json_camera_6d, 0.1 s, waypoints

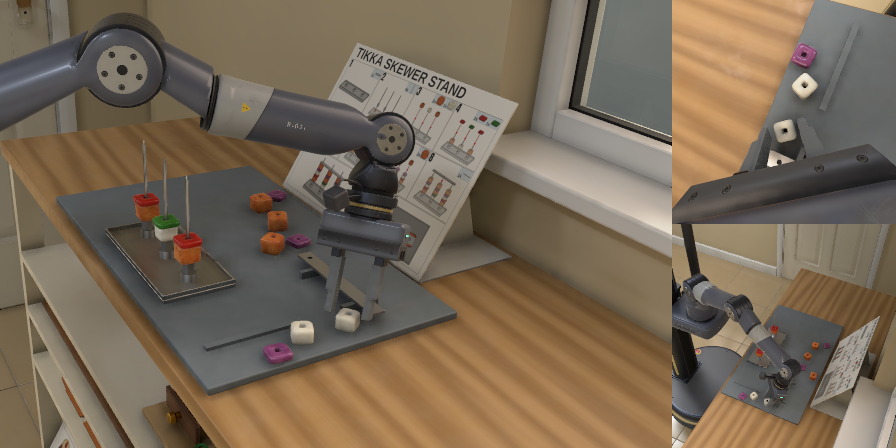R 18 109 1068, -20 98 3, -94 -20 27, 40. Base. Camera 585, 6 -91 -42
{"arm": {"position": [0.018, 0.109, 1.068], "rotation": [-0.275, -0.025, -0.961, -0.941, -0.197, 0.274], "gripper": 0.040}, "base": [0.000, 0.000, 0.000]}

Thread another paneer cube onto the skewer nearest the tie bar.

{"arm": {"position": [0.018, 0.116, 1.071], "rotation": [-0.275, -0.023, -0.961, -0.942, -0.195, 0.274], "gripper": 0.040}, "base": [0.000, 0.000, -0.001]}
